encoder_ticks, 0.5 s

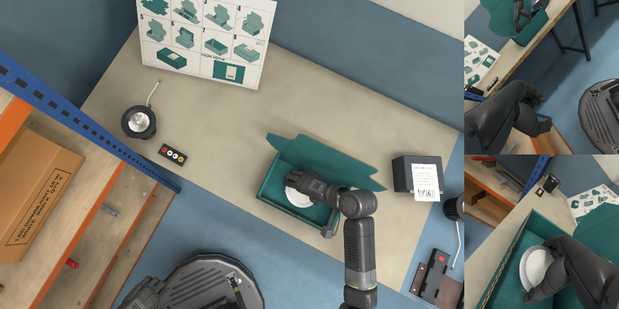R joints -13 39 35 97 72 -80 -52, 329 -497 801, 2 1 -100, 86 51 2, 96, tips 16 -14 122, 21 101 125, 4 99 126, -12 98 122, -27 95 107. L joints 13 38 -54 133 33 -68 -3, 230 39 783, 0 0 -100, -35 94 0, 40, tips 15 -19 124, 21 -74 125, 4 -74 125, -13 -75 121, -28 -77 109. Torso joints 300. Base. Camera 329 -251 1762, 20 -10 -97, -42 -91 1
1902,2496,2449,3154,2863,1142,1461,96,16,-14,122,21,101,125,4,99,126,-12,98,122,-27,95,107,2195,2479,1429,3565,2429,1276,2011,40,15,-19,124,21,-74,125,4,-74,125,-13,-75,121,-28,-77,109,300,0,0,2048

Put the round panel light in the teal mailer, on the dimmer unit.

1902,2495,2450,3153,2864,1143,1460,96,17,-18,121,22,105,124,4,104,126,-12,102,122,-27,98,105,2195,2479,1429,3565,2429,1276,2011,40,15,-19,124,21,-74,125,4,-74,125,-13,-76,121,-28,-77,109,300,0,0,2048
